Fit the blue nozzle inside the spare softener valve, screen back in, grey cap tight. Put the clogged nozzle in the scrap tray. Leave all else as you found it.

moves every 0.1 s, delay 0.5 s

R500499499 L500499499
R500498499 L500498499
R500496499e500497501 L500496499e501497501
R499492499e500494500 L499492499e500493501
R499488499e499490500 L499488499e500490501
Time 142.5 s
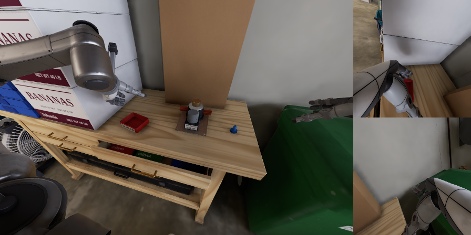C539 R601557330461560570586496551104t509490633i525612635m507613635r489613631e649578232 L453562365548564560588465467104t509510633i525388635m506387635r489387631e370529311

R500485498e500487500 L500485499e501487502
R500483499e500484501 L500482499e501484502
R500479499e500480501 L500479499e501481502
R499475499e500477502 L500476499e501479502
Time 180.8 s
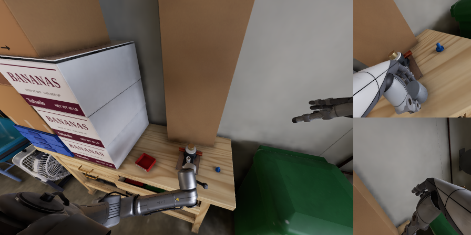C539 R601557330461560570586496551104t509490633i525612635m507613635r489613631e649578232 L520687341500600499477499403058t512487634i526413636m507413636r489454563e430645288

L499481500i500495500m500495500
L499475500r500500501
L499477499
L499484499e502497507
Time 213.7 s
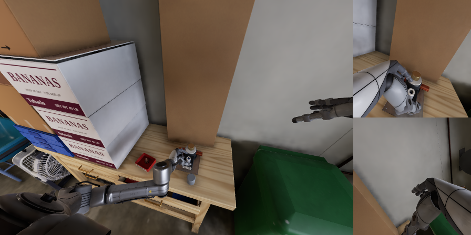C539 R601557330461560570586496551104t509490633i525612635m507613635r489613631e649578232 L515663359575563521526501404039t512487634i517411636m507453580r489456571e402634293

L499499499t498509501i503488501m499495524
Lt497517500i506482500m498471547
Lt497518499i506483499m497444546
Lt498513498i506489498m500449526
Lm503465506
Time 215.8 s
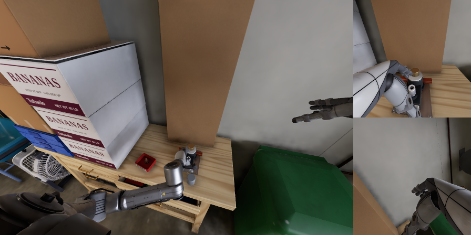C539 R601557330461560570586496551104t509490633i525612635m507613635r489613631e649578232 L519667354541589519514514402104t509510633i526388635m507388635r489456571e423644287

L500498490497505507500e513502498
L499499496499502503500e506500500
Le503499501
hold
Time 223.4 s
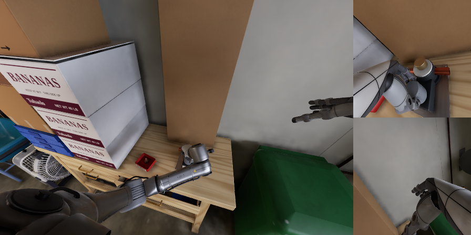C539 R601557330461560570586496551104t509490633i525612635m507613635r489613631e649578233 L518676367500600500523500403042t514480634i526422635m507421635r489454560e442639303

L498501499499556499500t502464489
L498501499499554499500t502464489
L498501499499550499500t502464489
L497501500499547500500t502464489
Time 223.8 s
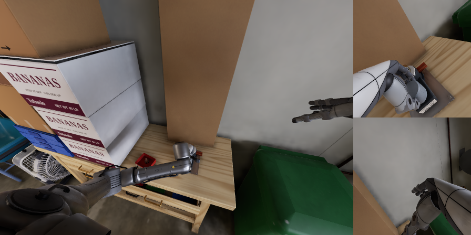C539 R601557330461560570586496551104t509490633i525612635m507613635r489613631e649578232 L518676367499600500444500417042t514480634i526422635m507421635r489454560e419627315

L497500501499546500500t502464489
L498500501499546500500t502465489
L498500500499549500500t502465489
L498500500499553500500t502465489
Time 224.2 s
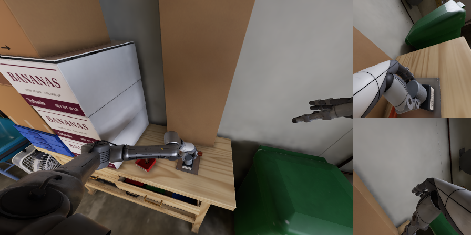C539 R601557330461560570586496551104t509490633i525612635m507613635r489613631e649578232 L518676367499600500402499482042t514480634i526422635m507421635r489454560e415602334

L499500500499555500500t502465489
L499499500500556501500t502465489
L499499500501556501500t502465490
L499499500500556501500t502465490e564493495
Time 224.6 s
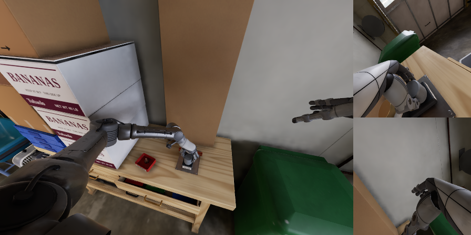C539 R601557330461560570586496551104t509490633i525612635m507613635r489613631e648578232 L517676367499600500412499548042t514479634i527421635m507421635r489454560e429593344

L499499500500540501500t502465490i496520495
L499499500500518501500t502465489
Lt502465489i497520495m500518494
Lt502465490
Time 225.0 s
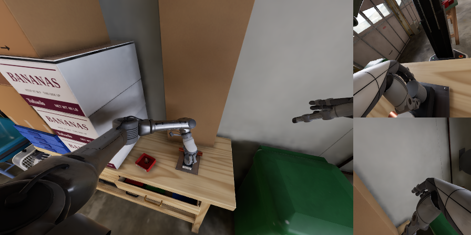C539 R601557330461560570586496551104t509490633i525612635m507613635r489613631e649578232 L518676367500600500474500596042t514479634i527421635m507421635r489454560e453592344

Lt502468491i498518496m500517495
Lt500485497i499508498m500508498
L499499499501500500500t500501500i499500500m499500500
L499499499501499500500i499499500
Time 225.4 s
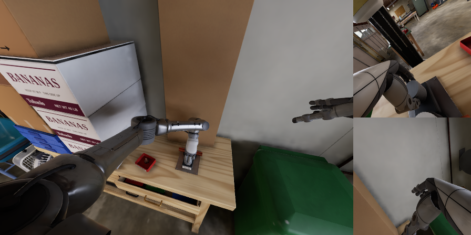C539 R601557330461560570586496551104t509490633i525612635m507613635r489613631e648578232 L517676367500600499519501598042t514479634i525421635m507421635r489454560e463591344

L499499499500498500500m500499500
L499499499500497500500t500500499i500499500
L499499499500496500500t500501500i500499500m500499500
L499499499500490499500t499505500i500495500m500495500r500501502
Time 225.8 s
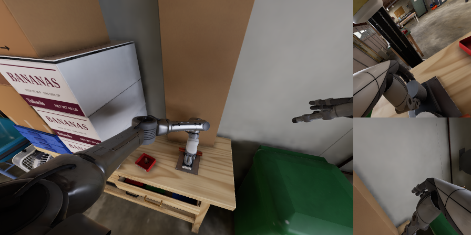C539 R601557330461560570586496551104t509490633i525612635m507613635r489613631e648578232 L517676367499600500519500598044t514480634i526420635m507420636r489454560e463591344

L499499499500482499500t499507500i500490499m500491499r500502505
L498499499500469500500t499505500i500492499m500494499r500501506e473501502
L498500499501455500500t500502500i500498500m500498500r500501506
L497499500501447499500r500501505
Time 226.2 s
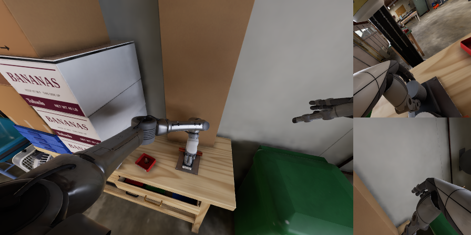C539 R601557330461560570586496551104t509490633i525612635m507613635r489613631e649578232 L517676367499600500515500599048t513482633i526418635m507418636r489454560e463591344

L497499499500445499500t500499500r500501504e442505496
L498499499500445499500
L498500499500445499500
L498500499501448498500
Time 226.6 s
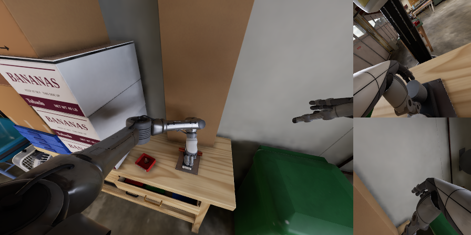C539 R601557330461560570586496551104t509490633i525612635m507613635r489613631e648578232 L517676367499600500480499598062t512488634i526409635m507410635r489455566e450592345

L499499498501452498500e463518481
L500499497500453498500e471538470
L500499497501451498500
L501499498502449499500
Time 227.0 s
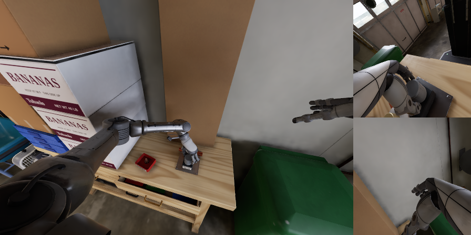C539 R601557330461560570586496551104t509490633i525612635m507613635r489613631e649578231 L518677367497600500415498553060t512487634i526411635m507411635r489456571e426593342

L500500499502446499500
L500500499502445500500
L499500499502444501500
L499500499501444501500
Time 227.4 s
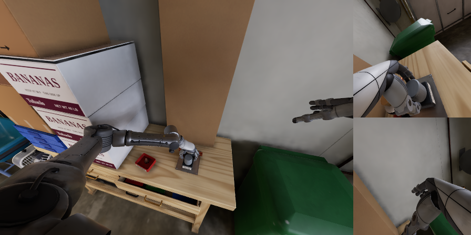C539 R601557330461560570586496551104t509490633i525612635m507613635r489613631e649578232 L517677367498600498401498484060t512487634i526411635m507411635r489456571e413606331

L499500499501445501500e556530473
L500500499501445501500
L500499499501445502500e564510488
L500499498501445502500t500497500i500503500m500503500
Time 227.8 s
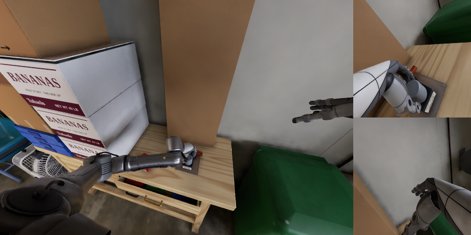C539 R601557330461560570586496551104t509490633i525612635m507613635r489613631e649578232 L518676367501600498442499419060t512487634i526411635m507411635r489456571e422629313

L499498499501445502500t501495501i500505500m500505500e567496494
L499499498500451502500i500505500m500505500
L500499497500472502500t501496500i500505500m500505500
L500499498500491502500t500501500i500505500m500505500
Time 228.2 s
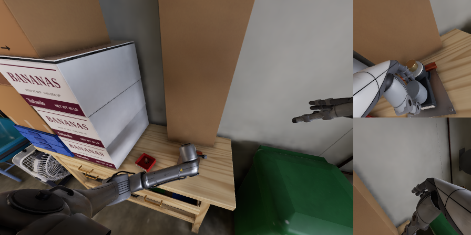C539 R601557330461560570586496551104t509490633i525612635m507613635r489613631e649578232 L518677367502600499520498402060t512487634i526411635m507411635r489456571e446639303

Li500505500m500505500
L498499499i500505500m500500499
Lt500497500i500501500m500502499
Lt501482498i499507499m500508498r500500498
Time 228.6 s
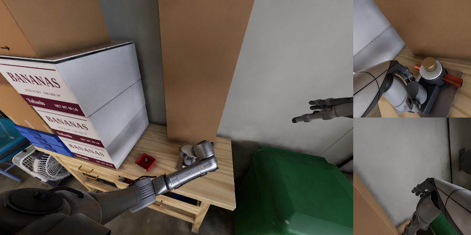C539 R601557330461560570586496551104t509490633i525612635m507613635r489613631e648578232 L517676367502600500580499440051t513483634i526416635m507416636r489456571e467637300

L500499498t503469493i498513497m500514496r500500497
Lt503465490i498518496m499517495r500500497
Lt503467490m499517494r500500497
L499499499t503466490i498521495m499520494r500500497
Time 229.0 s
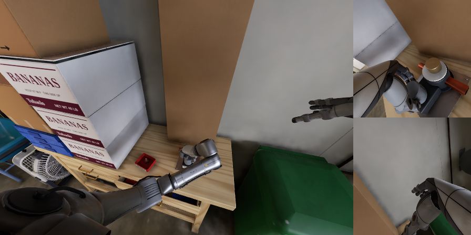C539 R601557330461560570586496551104t509490633i525612635m507613635r489613631e649578232 L517676367500600500582500442048t513484634i526421636m507419635r489456571e468637300

Lt503466490m500520494r500500497
Lt503466490i497520495r500499497
L499499499500508499500t503465489r500499497
L500499499500520499500t503465489r500499497e478503504
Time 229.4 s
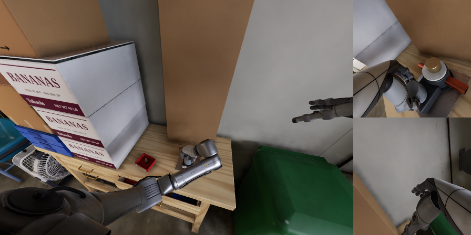C539 R601557330461560570586496551104t509490633i525612635m507613635r489613631e648578232 L517676367500600500582500442043t514479634i526420635m506420635r489456568e468637300

L499499499500534500500t503465489
L499499499500547500500t503465489r500499498e446502511
L499499499500553499500t503465489
L499499499500555499500t502465489r500498499e436490518
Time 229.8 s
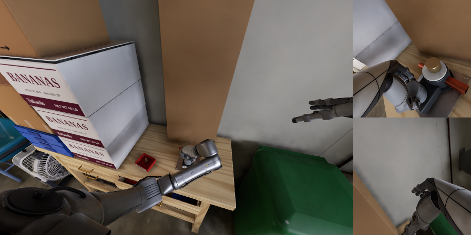C539 R601557330461560570586496551104t509490633i525612635m507613635r489613631e648578232 L518676367500600500581500441042t514479634i526421635m506421635r489456564e467638300

L499499499499556499500t502465489
L499499499499556499500t502465489
L500499499499555499500t502465489e449465530
L500499499499555499500t502465489
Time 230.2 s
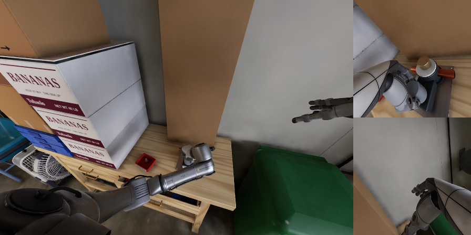C539 R601557330461560570586496551104t509490633i525612635m507613635r489613631e648578232 L518676367499600500537500407042t514479634i526421635m506421635r489455561e446639304

L500499498498555499500t502465489
L500500498498555499500t502465489
L499500498498551499500t502465489
L499499499498546499500t502464489
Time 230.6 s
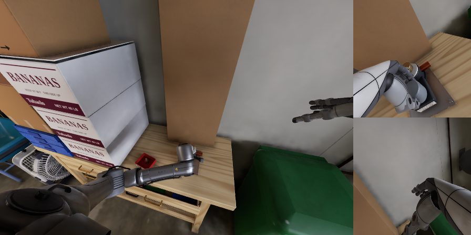C539 R601557330461560570586496551104t509490633i525612635m507613635r489613631e649578232 L518677367499600500458500409042t514479634i526421635m506421635r489453560e422628314

L498499499498543500500t502464489
L498499500499542500500t502464489
L499499500499543500500t502464489
L499499499499547501500t502464489
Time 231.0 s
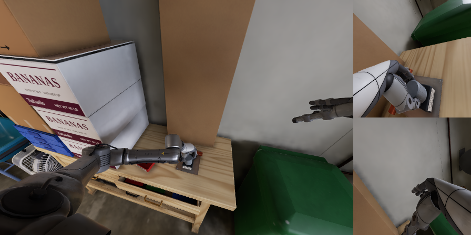C539 R601557330461560570586496551104t509490633i525612635m507613635r489613631e649578232 L518677366499600501405499469042t514480634i526422635m506422635r489453560e414604332

L499499499499552501500t501464489
L499499499499555501500t501464489
L499499499500555501500t501464489
L499499499500555501500t501464489e568496499
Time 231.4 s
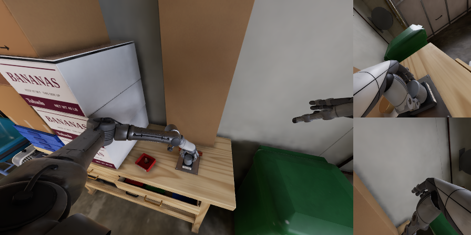C539 R601557330461560570586496551104t509490633i525612635m507613635r489613631e648578232 L517677367500600501405500531042t514480634i526421635m506422635r489453560e424590343

L499499499500555501500t501464489
L499499499500542502500t501464489
L499498499500520502500t501464489
Lt501464489
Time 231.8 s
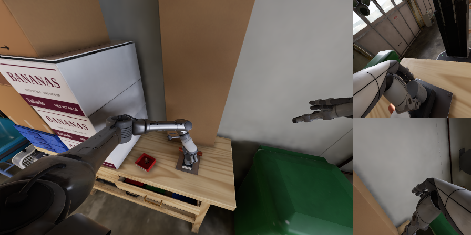C539 R601557330461561570586496551104t509490633i525612635m507613635r489613631e649578232 L518677366501600500453500588042t514480634i526422635m506422635r489453560e447591345

L499499499t501464489
Lt501464489
Lt501466490i498518495m500518493
Lt500483497i499509499m500509498
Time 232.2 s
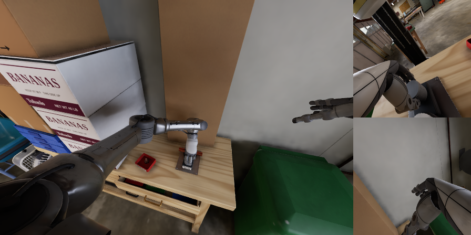C539 R601557330461560570586496551104t509490633i525612635m507613635r489613631e648578232 L517677366500600500518500598042t514480634i526422635m506422635r489453560e463590344

Lt500501500i499500500m499500500
L499499499501499500500i499499500m500499500
L499499499501498500500
L499499499500497500500t500500499i500500499m500500499
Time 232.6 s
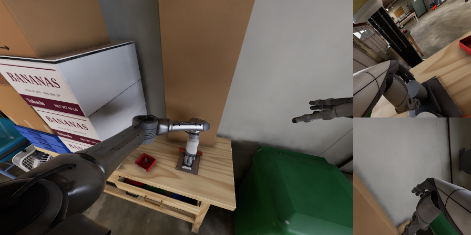C539 R601557330461560570586496551104t509490633i525612635m507613635r489613631e649578232 L518677366500600500519500598042t514480634i526422635m506422635r489453560e464590344

L499499499500496500500t500501500i500499500m500499500
L499499499500490500500t499505500i500495500m500495500r500501501
L499499499500483500500t499506500i499491500m500492500r500502505
L498499499500470499500r500503507e474501504
